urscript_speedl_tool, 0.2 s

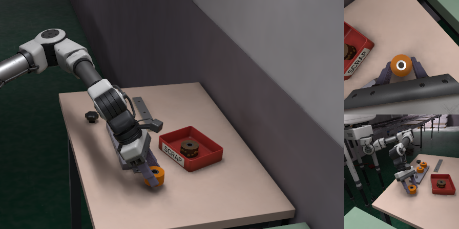R 1 843 1216, 52 85 -6, -10 -1 -99, 50. Camera 882, 3 48 88, 100 -5 0

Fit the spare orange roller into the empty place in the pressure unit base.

speedl(in_tool([0.070, -0.031, -0.164, 0.01, 0.00, -0.02]), a=5)
rq_move(162)
